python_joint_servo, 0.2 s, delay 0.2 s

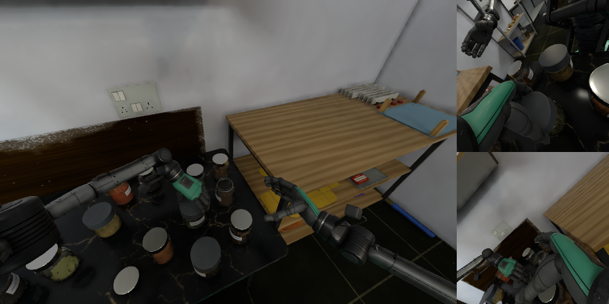R joints -2 62 -32 117 34 11 95, 424 -113 908, 16 97 -16, 99 -16 1, 96, tips 15 -18 120, 21 111 121, 4 113 122, -13 112 119, -27 106 101. L joints 60 32 -72 63 103 -75 -94, 487 133 755, -1 0 -100, 40 92 0, 86, tips 17 9 124, 22 -92 125, 4 -93 126, -13 -88 122, -28 -87 109. Torso joints 273. Base. Head 0 36. Camera 130 0 1335, 76 0 -66, 0 -100 0
right.servo_j([-0.033, 1.089, -0.560, 2.047, 0.587, 0.190, 1.658])
right.gripper.move(0.096)
right.move_thumb(0.015, -0.018, 0.120)
right.move_index(0.021, 0.111, 0.121)
right.move_middle(0.004, 0.113, 0.122)
right.move_ring(-0.013, 0.112, 0.119)
right.move_little(-0.027, 0.106, 0.101)
left.servo_j([1.049, 0.561, -1.259, 1.096, 1.795, -1.302, -1.646])
left.gripper.move(0.086)
left.move_thumb(0.017, 0.009, 0.124)
left.move_index(0.022, -0.092, 0.125)
left.move_middle(0.004, -0.093, 0.126)
left.move_ring(-0.013, -0.088, 0.122)
left.move_little(-0.028, -0.087, 0.109)
torso.move(0.273)
base.move(0.000, 0.000, 0.000)
head.move(-0.001, 0.620)

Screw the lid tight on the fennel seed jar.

right.servo_j([-0.034, 1.089, -0.559, 2.047, 0.587, 0.190, 1.658])
right.move_thumb(0.015, -0.018, 0.119)
right.move_index(0.021, 0.111, 0.120)
right.move_ring(-0.013, 0.113, 0.119)
right.move_little(-0.028, 0.109, 0.098)
left.servo_j([1.052, 0.565, -1.257, 1.104, 1.795, -1.306, -1.639])
left.gripper.move(0.071)
left.move_thumb(0.017, -0.036, 0.126)
left.move_index(0.020, -0.061, 0.122)
left.move_middle(0.005, -0.075, 0.124)
left.move_ring(-0.011, -0.083, 0.121)
